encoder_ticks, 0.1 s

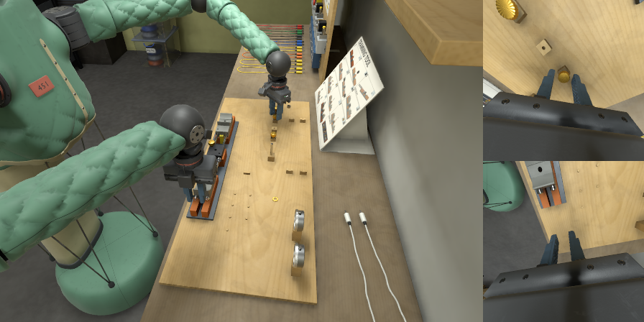R joints 97 60 -98 120 -88 86 -31, 668 -279 164, 1 0 -100, 100 1 1, 21. L joints 94 47 -107 95 91 -75 89, 828 278 50, 0 0 -100, -66 75 -1, 34. Torso joints 681. Base. Camera 866 -743 720, -13 73 -67, 99 15 -3
3156,2727,934,3413,1043,3032,1698,21,3122,2582,825,3134,3087,1197,3066,34,681,0,0,2048

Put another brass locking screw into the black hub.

3156,2727,934,3412,1043,3032,1698,21,3122,2582,825,3134,3087,1197,3066,10,681,0,0,2048
